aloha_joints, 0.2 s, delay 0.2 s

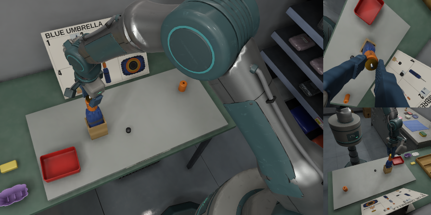R joints -9 46 92 -6 31 107, 675 94 283, 20 -2 -98, 98 -6 20, 27. Torso joints 398. Base. Camera 218 310 1015, 30 -43 -85, -69 -72 12
[-0.164, 0.800, 1.602, -0.099, 0.546, 1.872, 0.30, 0.398, 0.000, 0.000, 0.000]

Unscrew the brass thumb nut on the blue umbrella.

[-0.116, 0.811, 1.583, 0.210, 0.594, 0.754, 0.02, 0.398, 0.000, 0.000, 0.000]
